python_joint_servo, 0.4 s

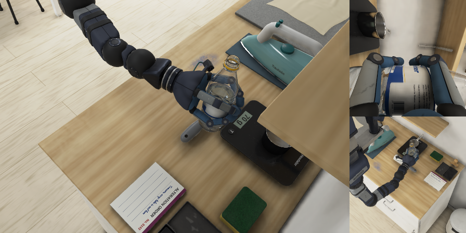R joints 10 0 91 -22 -3 41, 544 31 1090, 98 22 -1, 15 -64 76, 19, tips 0 -22 140, 17 -2 139, -1 13 139, -12 -1 138. Torso joints 531. Base. Camera 664 -341 1597, -34 44 -83, 73 68 5
arm.servo_j([0.169, 0.007, 1.596, -0.387, -0.044, 0.724])
arm.gripper.move(0.019)
arm.move_thumb(0.000, -0.022, 0.140)
arm.move_index(0.017, -0.002, 0.139)
arm.move_middle(-0.001, 0.013, 0.139)
arm.move_ring(-0.012, -0.001, 0.138)
torso.move(0.531)
base.move(0.000, 0.000, 0.000)

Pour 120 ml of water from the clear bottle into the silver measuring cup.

arm.servo_j([0.172, 0.194, 1.372, -0.395, -0.078, 0.480])
arm.gripper.move(0.005)
arm.move_thumb(-0.001, -0.010, 0.133)
arm.move_index(0.009, 0.001, 0.136)
arm.move_middle(0.005, 0.006, 0.136)
arm.move_ring(-0.003, -0.008, 0.134)
